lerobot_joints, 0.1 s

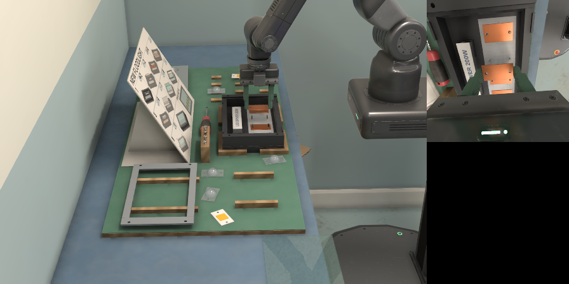R joints -13 41 107 0 32 102, 459 24 91, 1 0 -100, -100 -2 -1, 58. Torso joints 526. Base. Camera 557 1758 932, 2 -87 -49, -100 -1 -3
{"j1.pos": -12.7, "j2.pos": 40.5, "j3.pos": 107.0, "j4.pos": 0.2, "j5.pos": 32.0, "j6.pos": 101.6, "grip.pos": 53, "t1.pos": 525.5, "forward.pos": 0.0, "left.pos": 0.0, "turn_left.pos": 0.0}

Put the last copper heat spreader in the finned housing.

{"j1.pos": -11.5, "j2.pos": 42.3, "j3.pos": 108.0, "j4.pos": -0.6, "j5.pos": 29.4, "j6.pos": 101.7, "grip.pos": 49, "t1.pos": 525.5, "forward.pos": 0.0, "left.pos": 0.2, "turn_left.pos": 0.0}
